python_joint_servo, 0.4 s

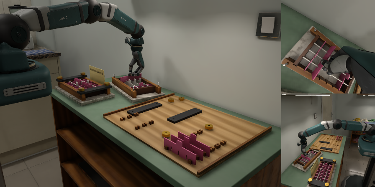R joints -18 74 40 70 37, 664 234 908, -61 18 -77, 73 -27 -63, 0, tips 37 59 116, 20 45 119, 5 40 110. Torso joints 703. Base. Camera -95 -826 1254, 58 74 -33, 78 -62 -1
arm.servo_j([-0.320, 1.284, 0.691, 1.218, 0.646])
arm.gripper.move(0.000)
arm.move_thumb(0.037, 0.059, 0.116)
arm.move_index(0.020, 0.045, 0.119)
arm.move_middle(0.005, 0.040, 0.110)
torso.move(0.703)
base.move(0.000, 0.000, 0.000)

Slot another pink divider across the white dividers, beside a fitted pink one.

arm.servo_j([-0.320, 1.281, 0.695, 1.218, 0.646])
arm.move_thumb(0.031, 0.060, 0.116)
arm.move_index(0.020, 0.044, 0.118)
